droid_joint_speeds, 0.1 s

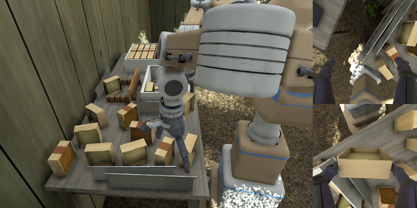R joints 92 7 -108 98 -71 -1 111, 344 -99 180, 0 1 -100, 36 93 1, 102, tips 0 -60 147, 0 59 147. L joints 118 45 -123 121 -69 10 -64, 338 310 271, 0 0 -100, 70 -72 0, 126, tips 0 75 146, 0 -74 147. Torso joints 638. Base. Camera 265 703 728, 22 -78 -58, -97 -24 -4

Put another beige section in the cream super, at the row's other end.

[0.64, 0.03, -0.04, 0.30, 0.10, 0.54, 0.25, 0.31, 0.000, 0.000, 0.000, 0.000, 0.000, 0.000, 0.03, 0.00, 0.01, 0.00, -0.02, 0.04, 0.00, 0.00, 0.000, 0.000, 0.000, 0.000, 0.000, 0.000, -0.012, 0.000, 0.000, 0.00]
